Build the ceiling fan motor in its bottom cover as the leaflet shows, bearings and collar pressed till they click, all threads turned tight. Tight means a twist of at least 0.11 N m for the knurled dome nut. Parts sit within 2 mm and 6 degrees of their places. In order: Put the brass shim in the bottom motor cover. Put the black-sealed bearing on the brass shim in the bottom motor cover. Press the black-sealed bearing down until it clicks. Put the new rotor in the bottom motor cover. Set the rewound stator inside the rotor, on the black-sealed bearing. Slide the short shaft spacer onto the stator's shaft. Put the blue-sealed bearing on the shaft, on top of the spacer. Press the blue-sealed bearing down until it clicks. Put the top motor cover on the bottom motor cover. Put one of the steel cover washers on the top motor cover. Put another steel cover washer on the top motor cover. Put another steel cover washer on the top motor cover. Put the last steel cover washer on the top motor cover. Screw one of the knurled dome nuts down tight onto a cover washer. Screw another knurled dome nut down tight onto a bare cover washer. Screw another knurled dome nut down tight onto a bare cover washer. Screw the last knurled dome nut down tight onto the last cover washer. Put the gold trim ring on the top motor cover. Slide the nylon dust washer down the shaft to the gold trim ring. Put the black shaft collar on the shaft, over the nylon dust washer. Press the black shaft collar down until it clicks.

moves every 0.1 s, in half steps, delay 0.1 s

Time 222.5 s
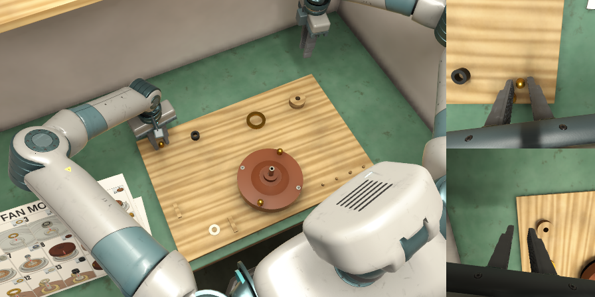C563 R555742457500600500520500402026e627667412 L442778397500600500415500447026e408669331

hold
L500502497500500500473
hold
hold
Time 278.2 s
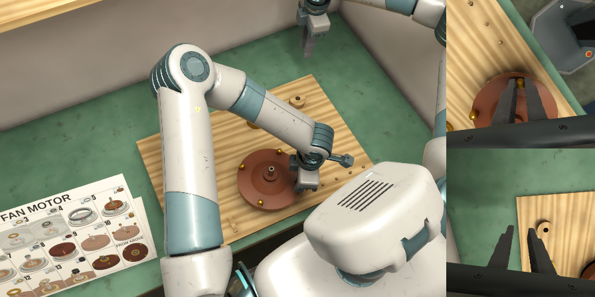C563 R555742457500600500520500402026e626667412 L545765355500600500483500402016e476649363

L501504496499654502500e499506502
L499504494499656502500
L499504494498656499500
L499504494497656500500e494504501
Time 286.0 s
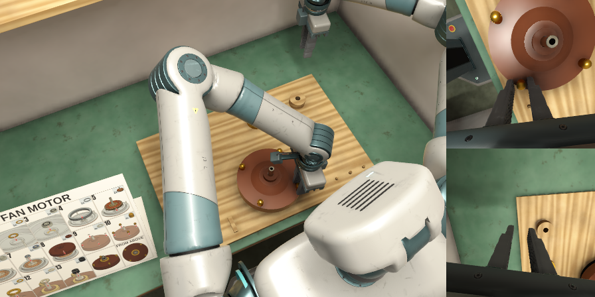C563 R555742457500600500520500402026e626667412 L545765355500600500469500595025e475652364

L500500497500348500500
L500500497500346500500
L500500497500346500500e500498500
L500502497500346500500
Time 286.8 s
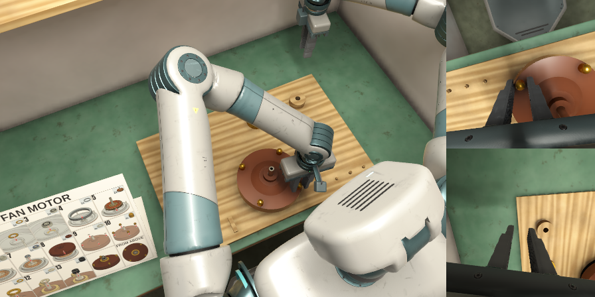C563 R555742457500600500520500402026e626667412 L545765355500600500408500461025e475652363

L500500497500346500500e501494498
L500500497500346500500
L500500497500346500500
L500500497502346501500
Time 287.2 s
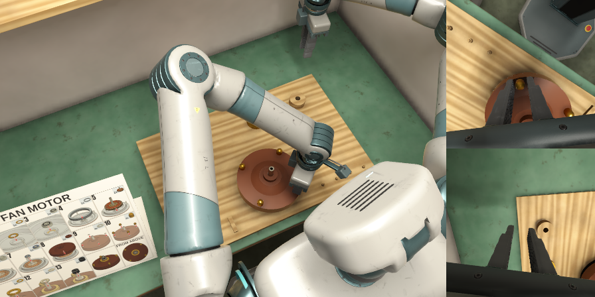C563 R555742457500600500520500402026e626667412 L545765355500600500468500405025e476651363

L500500497502346501500e503494500
L500502497502346501500
L498502499500346500500e501490498
L498502499501346498500
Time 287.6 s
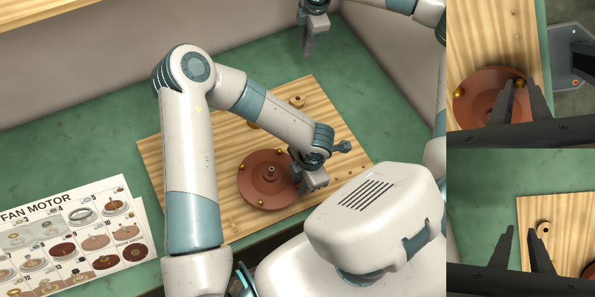C563 R555742457500600500520500402026e626667412 L545765355500600500548500413025e476650363

L498500499501346498500
L498500496500346500500
L500500497500346500500e503498500
L500502497500360500500
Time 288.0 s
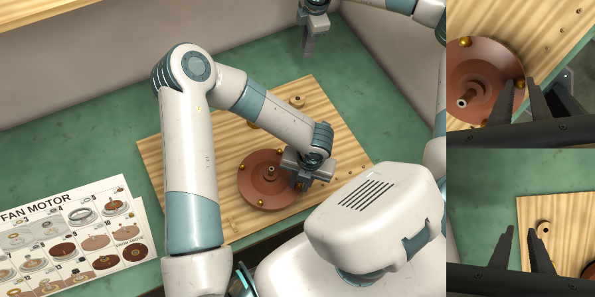C563 R555742457500600500520500402026e626667412 L545765355500600500597500477025e476649363

L500502497500438500500
L500502497500528500475e500500500
L500500497500602500500
L498500499500638500500
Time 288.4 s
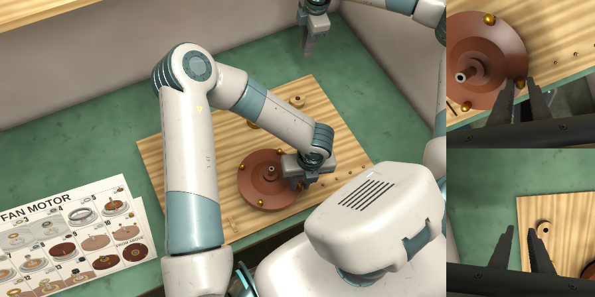C563 R555742457500600500520500402026e626667412 L545765355500600500600500506025e477649363

L500500497500650500500e494504501
L497502498500652500500
L500502497500654500500
L500502497500654500500e497504500
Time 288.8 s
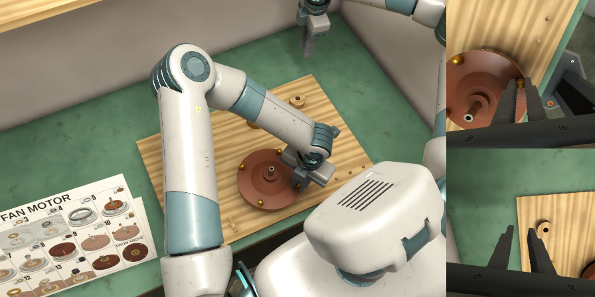C563 R555742457500600500520500402026e626667412 L545765355500600500574500433016e476650363

L500502497500654500500
L500502497500654500500
L500502497500654500500e497502500
L500502497500654500500
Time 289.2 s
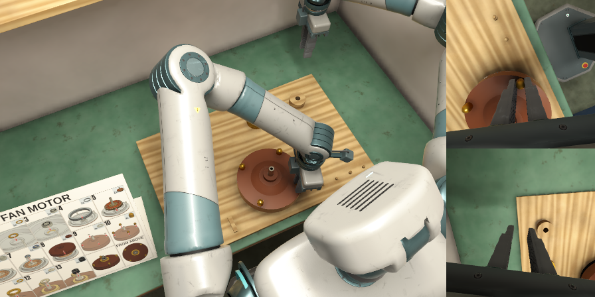C563 R555742457500600500520500402026e626667412 L545765355500600500500500400016e476650363

L501502496500654500500
L501502496500654500500e499506502
L499502494500654500500
L499502494500654500500
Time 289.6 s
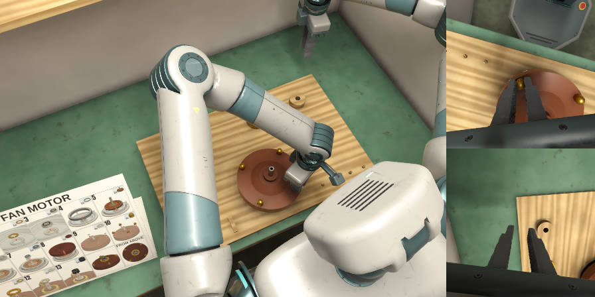C563 R555742458500600500520500402026e626667412 L545765355500600500426500433016e475651363

L499502494499654502500e497500500
L499502494499654502500
L499502494499654502500
L499502494499654502500e499502502
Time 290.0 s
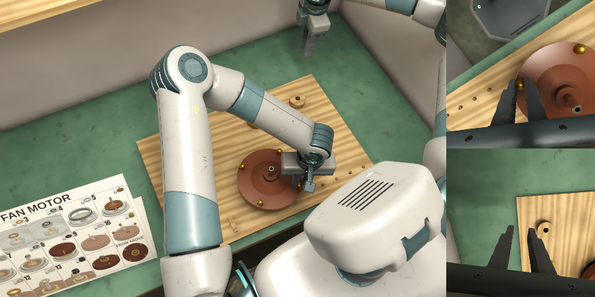C563 R555742458500600500520500402026e626667412 L545765356500600501401500510016e475651363

L499502494499656502500
L498502496499656502500
L498502496499654502500e497502500
L498502496499646502500
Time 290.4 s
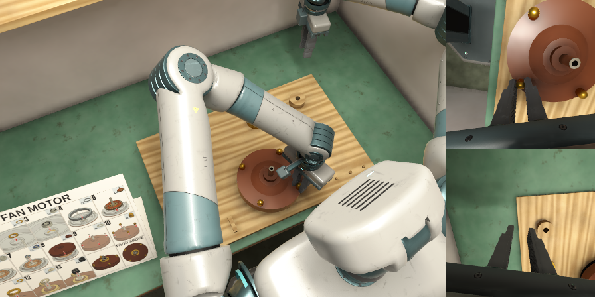C563 R555742457500600500520500402026e626667412 L545765355500600500441500581016e475652364

L498502496500608500500
hold
hold
hold
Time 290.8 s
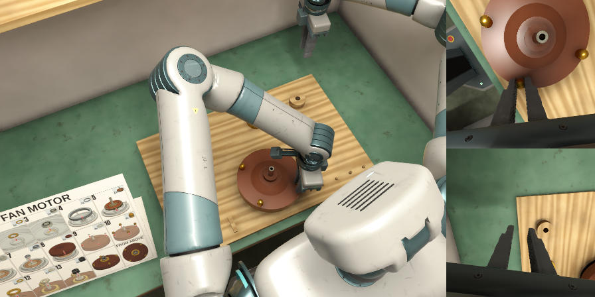C563 R555742457500600500520500402026e626667412 L545765355500600500493500600016e475652363

hold
hold
L498502496500454500510e500498500
L498502496500408500500
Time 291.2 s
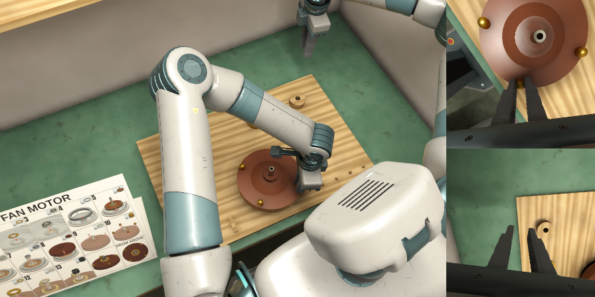C563 R555742457500600500520500402026e626667412 L545765355500600500495500600016e475652363

L498502496500368500500e503496500
L500502497500352500500
L498502499500348500500
L500500497500346500500e500498500
